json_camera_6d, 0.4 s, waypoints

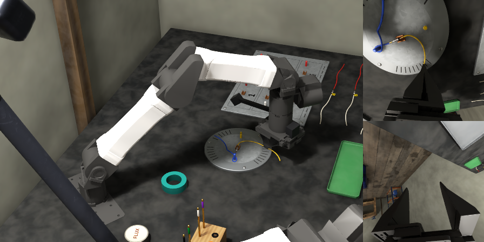R 305 299 1067, 61 31 73, -43 -64 63, 75. L 219 61 1568, 7 76 64, 74 -47 48, 0. Camera 1017, -5 -80 -60
{"right": {"position": [0.305, 0.299, 1.067], "rotation": [-0.667, 0.699, 0.256, -0.434, -0.644, 0.630], "gripper": 0.075}, "left": {"position": [0.219, 0.061, 1.568], "rotation": [-0.670, -0.439, 0.599, 0.739, -0.472, 0.481], "gripper": 0.000}}

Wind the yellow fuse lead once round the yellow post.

{"right": {"position": [0.305, 0.299, 1.067], "rotation": [-0.667, 0.700, 0.256, -0.434, -0.644, 0.630], "gripper": 0.075}, "left": {"position": [0.221, 0.059, 1.570], "rotation": [-0.788, -0.313, 0.530, 0.602, -0.569, 0.560], "gripper": 0.000}}
